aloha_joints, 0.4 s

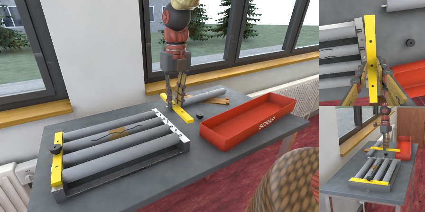R joints 6 5 34 100 1 40 -167, 531 -49 981, 1 0 -100, -34 -94 -1, 21. Torso joints 244. Camera 141 354 1254, 68 -57 -46, -66 -75 -3
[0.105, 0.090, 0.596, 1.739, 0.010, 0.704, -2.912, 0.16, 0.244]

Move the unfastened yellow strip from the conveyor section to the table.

[0.194, 0.105, 0.635, 1.761, 0.001, 0.628, -2.827, 0.09, 0.244]
